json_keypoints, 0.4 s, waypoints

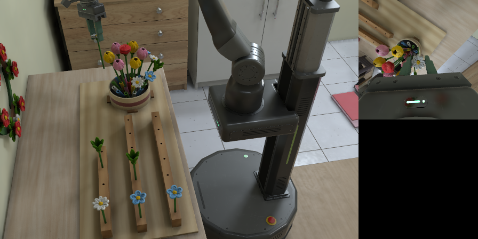R 588 -185 253, -6 24 -97, 57 -79 -23, 34. Base. Camera 505 1095 1030, -12 -71 -69, -98 17 0
{"arm": {"points": [595.2, -213.2, 369.2, 572.6, -163.0, 259.2, 603.5, -206.0, 246.7]}, "base": [0.0, 0.0, 0.000]}

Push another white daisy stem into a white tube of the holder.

{"arm": {"points": [549.2, -295.1, 325.5, 521.6, -223.0, 230.1, 549.5, -260.3, 207.8]}, "base": [0.0, -0.1, 0.000]}
